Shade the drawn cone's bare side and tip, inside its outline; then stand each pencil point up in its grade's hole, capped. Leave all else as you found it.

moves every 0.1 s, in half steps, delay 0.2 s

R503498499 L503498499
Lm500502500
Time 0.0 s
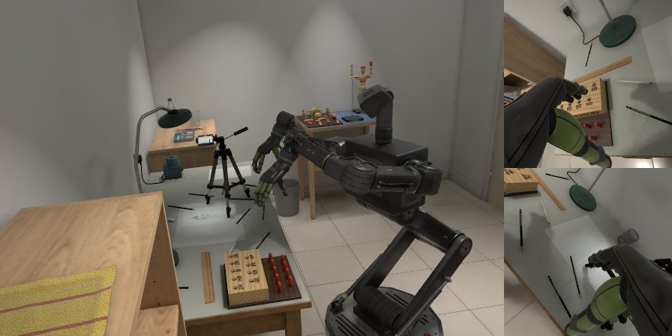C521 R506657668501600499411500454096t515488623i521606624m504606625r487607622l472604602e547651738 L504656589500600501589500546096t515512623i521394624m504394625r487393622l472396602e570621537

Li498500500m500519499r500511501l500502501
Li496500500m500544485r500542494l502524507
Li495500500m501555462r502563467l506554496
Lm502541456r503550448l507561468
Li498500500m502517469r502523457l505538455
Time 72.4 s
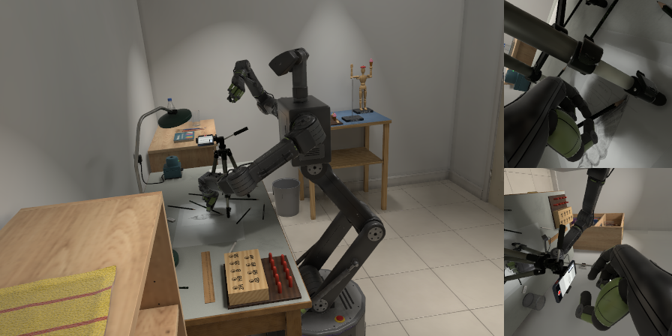C521 R465592728436570468541495409009t517529606i518564607m506544574r490540566l478539560e511613803 L434706677470595507478500402000t517464606i519448608m506455562r490457556l478458551e479638589

hold
L501486498
L500472500
L491472505
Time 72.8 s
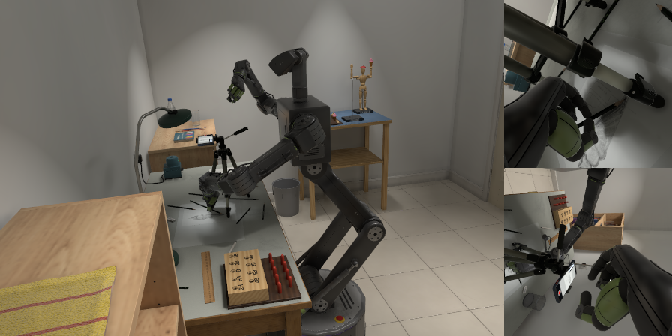C521 R465592728437570467541495409009t517529606i518564607m506544574r490540566l478539560e511613803 L434705677470595506478500402000t517464606i519448608m506455562r490457556l478458551e479638589

L481478511
L478484514
L480488515
L488494507
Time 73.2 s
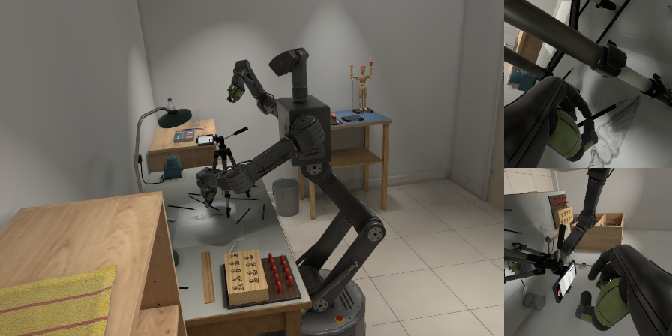C521 R465592728436570468541495409009t517529606i518564607m506544574r490540566l478539560e511613803 L431701679470595506478500402000t517464606i519448608m506455562r490457556l478458551e477636590

L497496501
hold
hold
L499476493
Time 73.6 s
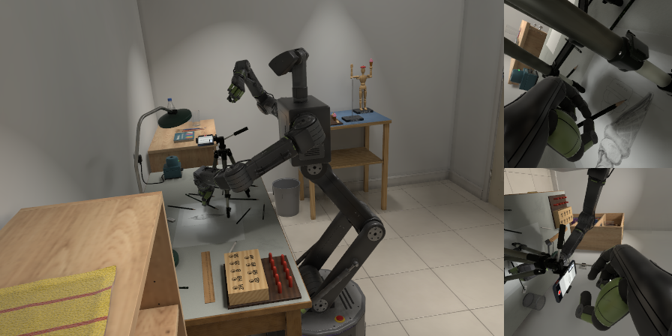C521 R465592728436570468541495409009t517529606i518564607m506544574r490540566l478539560e511613803 L429700680470595506478500402000t517464606i519448608m506455562r490457556l478458551e476636593

L495452482503498499500e496474480
L493434463509494495500e506472461
L496430443516490490500e519478442
L500436418529484485500
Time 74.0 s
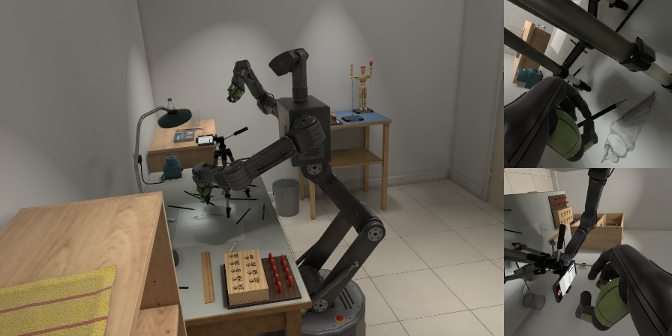C521 R465592728437570467541495409009t517529606i518564607m506544574r490540566l478539560e511613803 L428691677471595508480503402000t517464606i519448608m506455562r490457556l478458551e476632588

L507448401540478482500
L514452402544474481500
L517448413545472484500
L516452426542474487500
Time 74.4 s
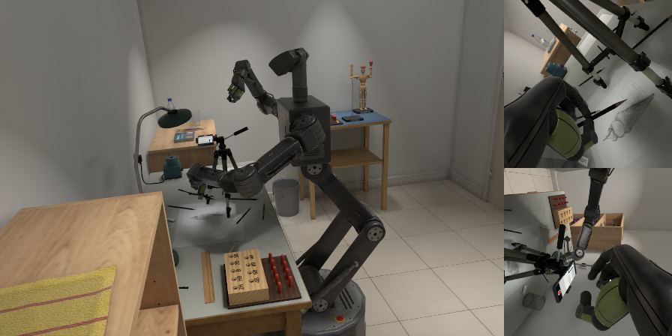C521 R465592728436570467541495409009t517529606i518564607m506544574r490540566l478539560e511613803 L428680660480594526495526404000t517464606i519448608m506455562r490457556l478458551e485632574

L513462435536476491500e567516452
L509470449529480494500e555510464
L505476462521486497500
L503488479512492499500
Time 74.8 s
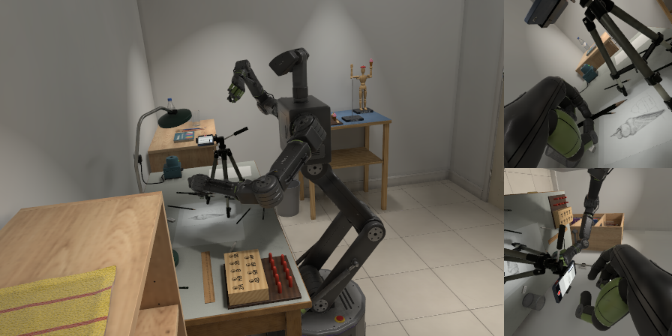C521 R465592728436570467541495409009t517529606i518564607m506544574r490540566l478539560e511613803 L431670645480584551517554417000t517464606i519448608m506455562r490457556l478458551e504637558

hold
hold
L502498501
hold
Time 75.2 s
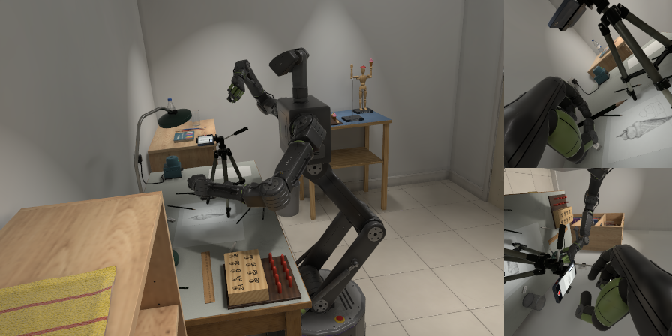C521 R465592728437570468541495409009t517529606i518564607m506544574r490540566l478539560e511613803 L431668642478581554520558421000t517464606i519448608m506455562r490457556l478458551e507638557

hold
B499501504
B498503515
B496506532
B494510547
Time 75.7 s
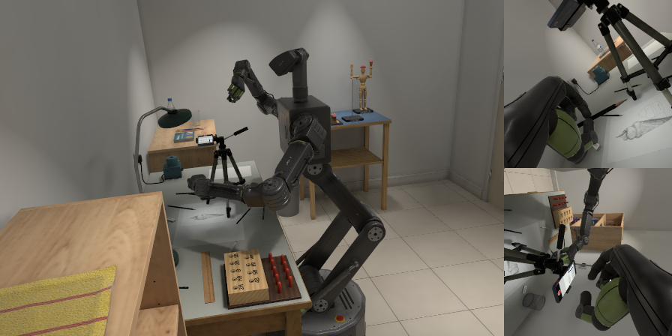C521 R465592727437570467542495409009t517529606i518564607m506544574r490540566l478539560e509613802 L431668641478581554521558421000t517464606i519448608m506455562r490457556l478458551e509638556

B492512558
B491514566
B491514569
B491513566
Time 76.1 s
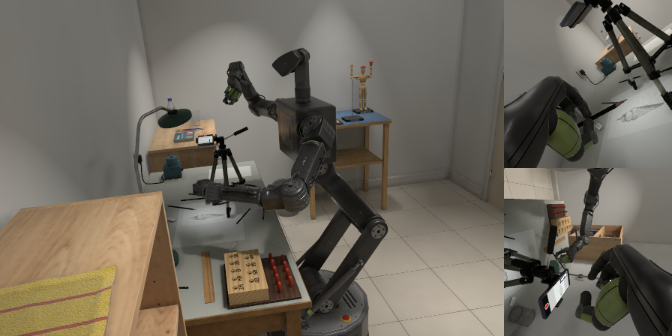C521 R461592713441570459553495415009t517529606i518564607m506544574r490540566l478539560e497613794 L439668623472581551531558424000t517464606i519448608m506455562r490457556l478458551e526638549

B491512559
B493510549
B496507536
B498504519
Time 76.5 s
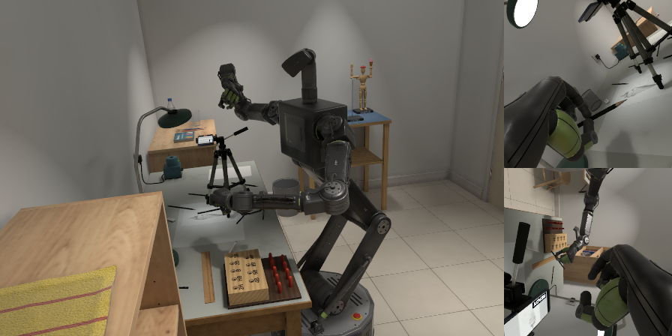C521 R461592687452570448570495429009t517529606i518564607m506544574r490540566l478539560e476613772 L458668595461581543546558433000t517464606i519448608m506455562r490457556l478458551e562638541

hold
hold
hold
hold
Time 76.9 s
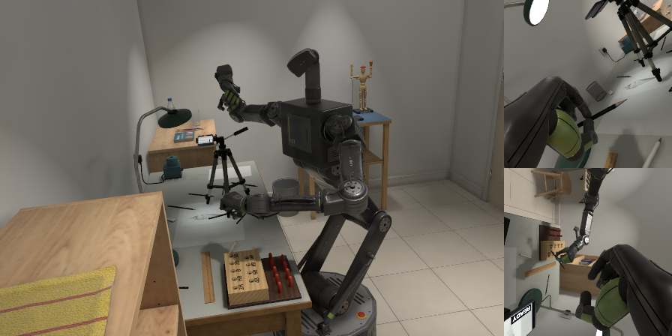C521 R461592681454570445574495432009t517529606i518564607m506544574r490540566l478539560e474613769 L463668589459581541549558435000t517464606i519448608m506455562r490457556l478458551e567638541

hold
hold
hold
hold
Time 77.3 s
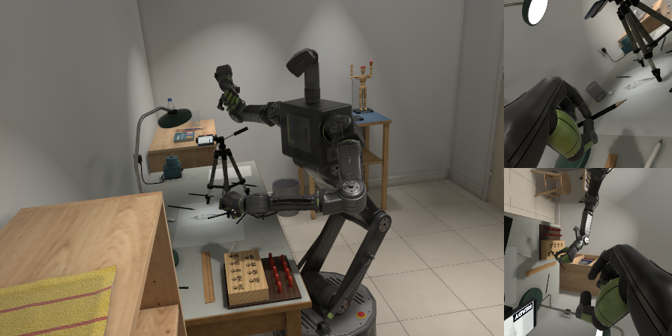C521 R461592681454570445573495432009t517529606i518564607m506544574r490540566l478539560e474613769 L463668589459581541549558435000t517464606i519448608m506455562r490457556l478458551e566638541

hold
L511496486514492502500
L522494468530482503500
L531494455543476503500
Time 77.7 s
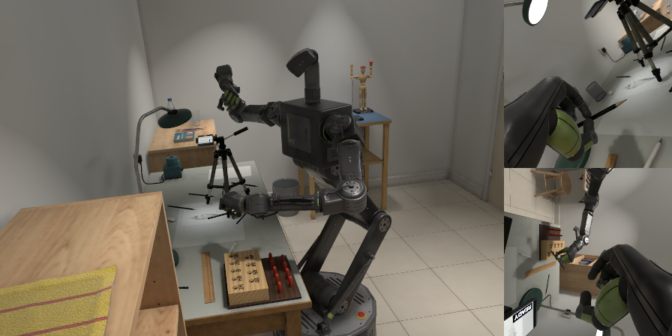C521 R461592681454570445574495432009t517529606i518564607m506544574r490540566l478539560e474613769 L464668588458579544551561439000t517464606i519448608m506455562r490457556l478458551e568639541

L534494448551472505500e566562534
L535494446555470506500e566578552
L537494447556470505500e561580563
L535494446556468505500i503512490e555576571
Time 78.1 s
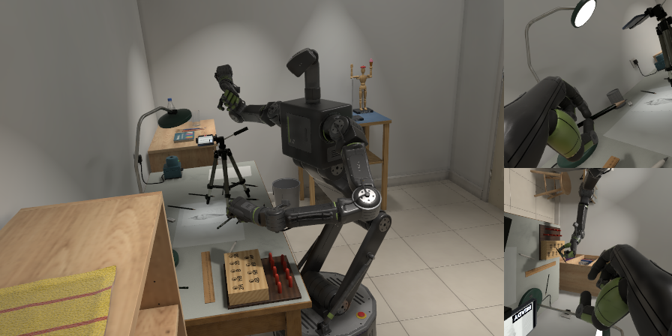C521 R461592681454570445574495432009t517529606i518564607m506544574r490540566l478539560e474613769 L469666579447563557558576470000t517464606i519448608m506455562r490457556l478458551e579647544

L537496447557468505500e547574578
L536496448557468505500e538570587
L535494450557468505500e528566594
L535494450557468505500e519560598
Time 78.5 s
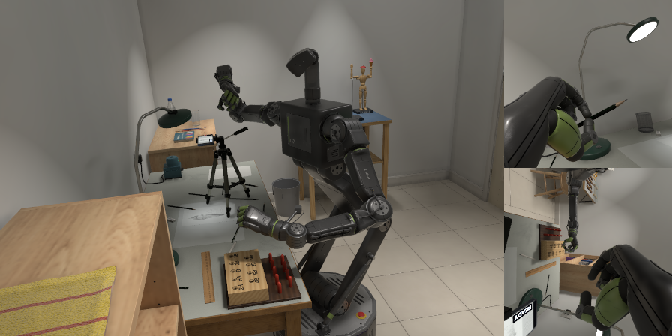C521 R461592681454570445574495432009t517529606i518564607m506544574r490540566l478539560e474613769 L476664567431535564557581517000t517464606i519448608m506455562r490457556l478458551e591663559

L533494449557468505500e510552600
L532492451556470505500e501544598
L531494453556470505500e497536594
L533494454557468505500t502490496e499526584
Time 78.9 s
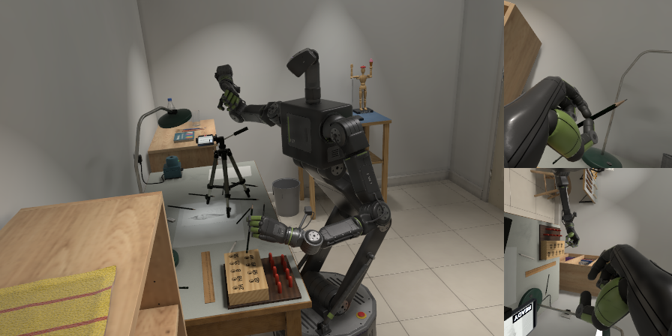C521 R461592681454570445574495432009t517529606i518564607m506544574r490540566l478539560e474613769 L484662554415504552543562566000t517464606i519448608m506455562r490457556l478458551e596678584

L531492453556468505500e501516572
L525494452555468506500e503510553
L516500452553470505500e504506533
L494516462547474503500e485506522
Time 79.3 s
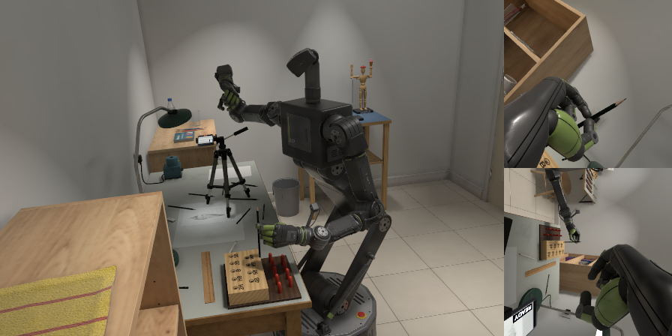C521 R461592682454570445574495432009t517529606i518564607m506544574r490540566l478539560e474613769 L490660542405484527522528593000t518464607i519448608m506455562r490457556l478458551e597682600

L473528469539478503500e463510518
L462530482523486502500
L464526492
L479514499
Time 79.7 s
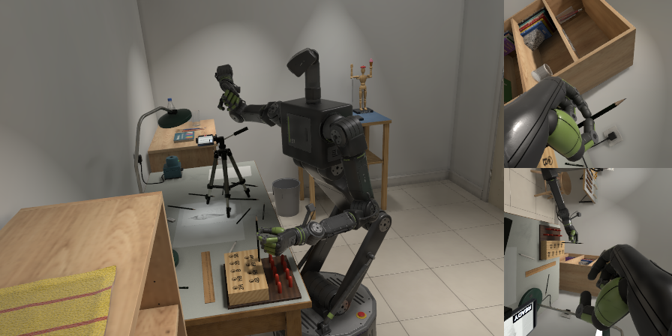C521 R461592681454570445574495432009t517529606i518564607m506544574r490540566l478539560e474613769 L486665535403477506506501600000t518464607i519448607m506455562r490457556l478458551e591684604

L494504499500500500500
hold
hold
R502496492498490513500
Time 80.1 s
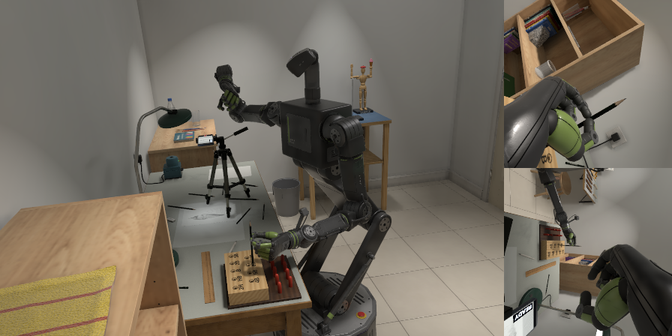C521 R461592681454570445574495432009t517529606i518564607m506544574r490540566l478539560e474613769 L483667535403477506506500600000t518464607i519448607m506455562r490457556l478458551e587685605

R502496483497478525500
R502494477495470538500
R501494474496464545500
R500494471494460548500
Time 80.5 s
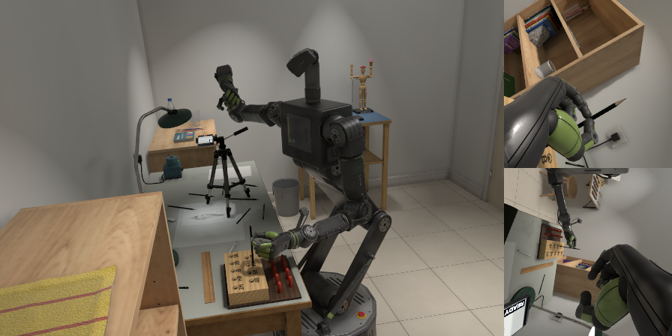C521 R461591678451560437582507443009t517529606i518564607m506544574r490540566l478539560e472613768 L483666535403477506506500600000t518464607i519448607m506455562r490457556l478458551e587685605

R499492471494458548500
R499494471494460548500
R499494471494462548500
R500494473496464545500
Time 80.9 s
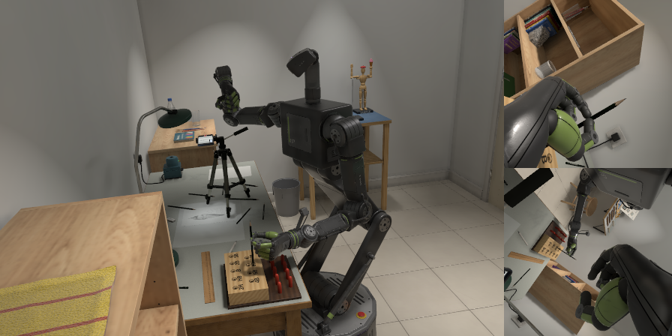C521 R461589672454539420587538469009t517529606i518564607m506544574r490540566l478539560e464616759 L483667535403477506506500600000t518464607i519449607m506455562r490457556l478458551e587685605

R500492478497470539500
R500494482497476530500
R500496487497482521500
R501496494499490511500
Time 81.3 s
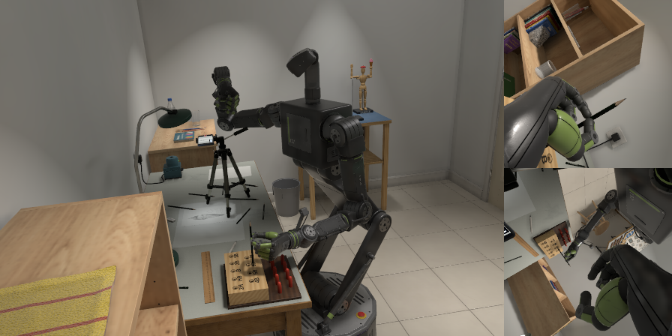C521 R461588666464525410578562486009t517529606i518564607m506544574r490540566l478539560e458619750 L483667535403477506506500600000t518464607i519449607m506455562r490457556l478458551e587685605

hold
hold
R503498499
hold
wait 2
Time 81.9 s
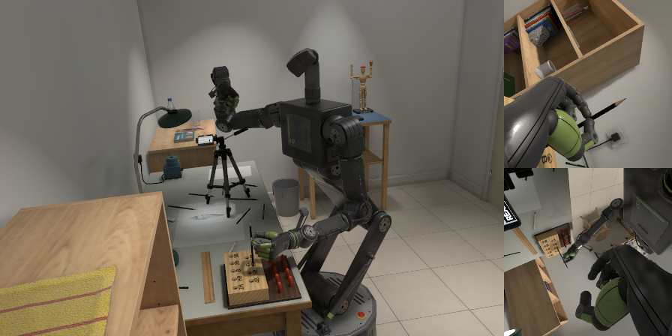C521 R461587665467523408575565489009t517529606i518564607m506544574r490540566l478539560e457619749 L483667535403477506506500600000t518464607i519449607m506455562r490457556l478458551e587685605

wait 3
L503500495
L503500493
L503500493
L503502493
L504506497
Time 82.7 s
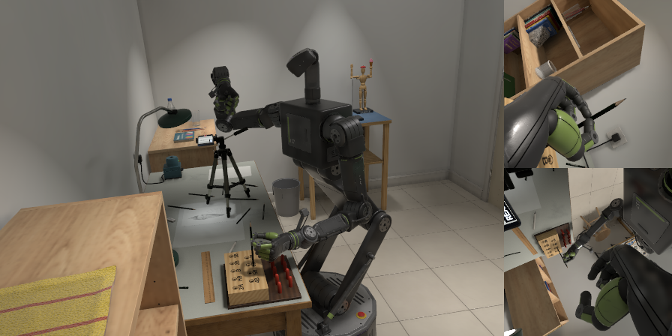C521 R461587665467523408575565489009t517529606i518564607m506544574r490540566l478539560e457619749 L483667534403477506506500600000t518464607i519449607m506455562r490457556l478458551e587685604

L503510499
L502512501
L500510500
L501508498
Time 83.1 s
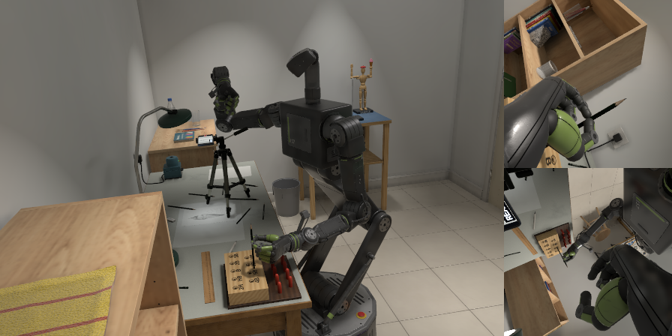C521 R461587665467523408575565489009t517529606i518564607m506544574r490540566l478539560e457619749 L483669533403477506506500600000t518464607i519449607m506455562r490457556l478458551e586685605

L503508499
L503510499
L503510499
L502498501
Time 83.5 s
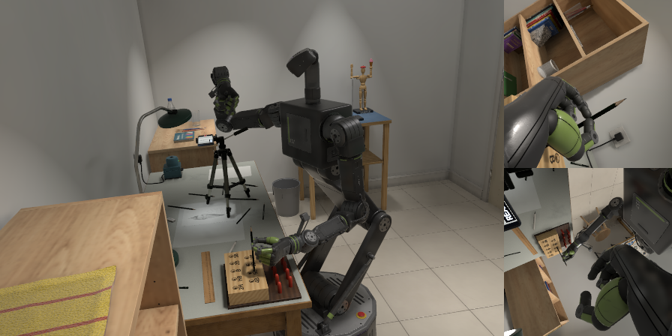C521 R461587665467523408575565489009t517529606i518564607m506544574r490540566l478539560e457619749 L483671533403477506506500600000t519464607i519449607m506455562r490457556l478458551e585685607

hold
L501496498t499490495
hold
hold
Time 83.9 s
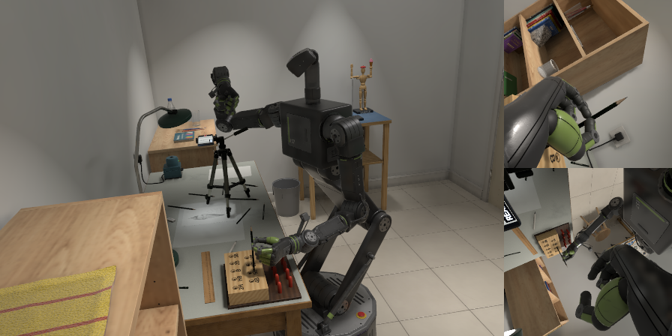C521 R461587665467523408575565489009t517529606i518564607m506544574r490540566l478539560e457619749 L483671534403477506506500600000t520464607i519449607m506455562r490457556l478458551e585685607

hold
R502502496502510487500
R502508492504520473500
R502512487507530463500
R502514486507536457500
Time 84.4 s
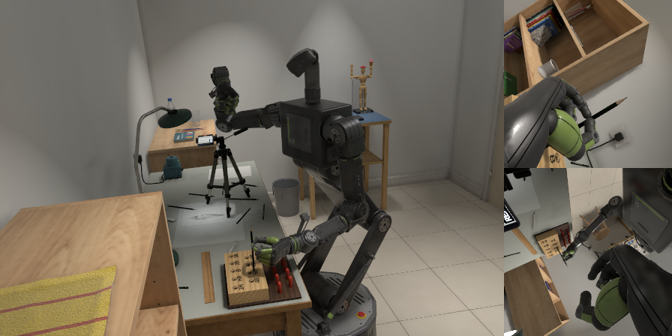C521 R461588665464526410579560486009t517529606i518564607m506544574r490540566l478539560e457619750 L483671534403477506506500600000t520464607i519449607m506455562r490457556l478458551e585685607

R501514485507538452500
R500514487508538451500
R498516486508538451500
R498516486507538452500
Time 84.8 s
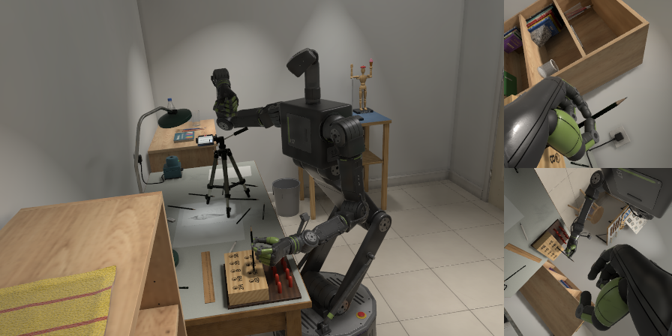C521 R460592662454545423588533467009t517529606i518564607m506544574r490540566l478539560e458616751 L483671534403477506506500600000t520464607i519449607m506455562r490457556l478458551e585685607

R498514486507538452500
R498514486508538451500
R496516485508538451500
R494516484508538451500
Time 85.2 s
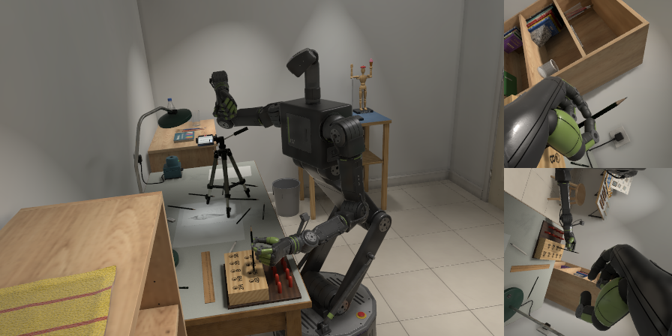C521 R459597660456567440582503443009t517529606i518564607m506544574r490540566l478539560e458615752 L483671534403477506506500600000t520464607i519449607m506455562r490457556l478458551e585685607

R494516484507538452500 Lt498489494i503512491
R496516485506538454500
R497514488507534459500
R496512489505528462500
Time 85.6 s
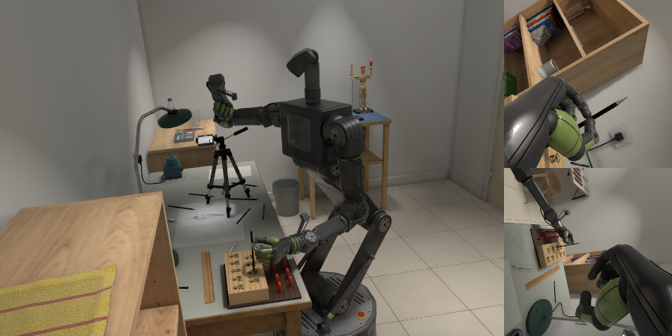C521 R458602657469584456560481422009t517529606i518564607m506544574r490540566l478539560e458614751 L483671533403477506506500600000t519464607i519448607m506455562r490457556l478458551e585685607

R497510492505522471500e502498505
R498506495503516479500e504492506
R501502498501510489500
hold
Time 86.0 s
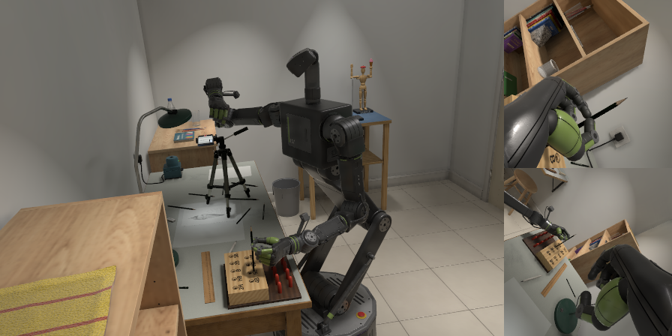C521 R458605656483592464539472412009t517529606i518564607m506544574r490540566l478539560e458614751 L483671533403477506506500600000t519464607i519448608m506455562r490457556l478458551e585685606

R503498499
hold
hold
Re494512486
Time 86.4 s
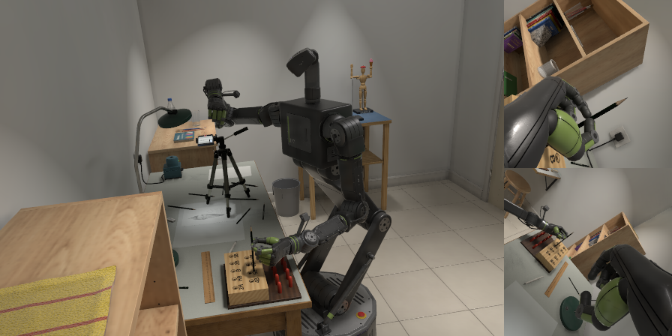C521 R457605655486593465533471410009t517529606i518564607m506544574r490540566l478539560e458613752 L483671533403477506506500600000t519464607i519448608m506455562r490457556l478458551e585685607

Re488526474
R503500499e485536466
R503500499502500501500e485532462
R503494504497494501500e489536463
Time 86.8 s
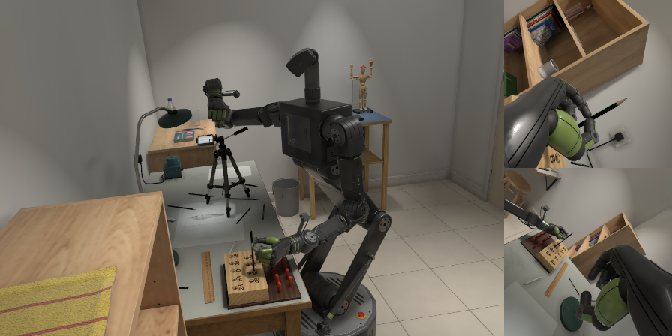C521 R457605655486592465533471410009t517529606i518564607m506544574r490540566l478539560e457616749 L483671533403477506506500600000t519464607i519448608m506455562r490457556l478458551e585685607

R505482513485482499500e502540483
R507476537475474492500e518546513
R506476574468472478500e539552539
R506486603470476466500e554562550
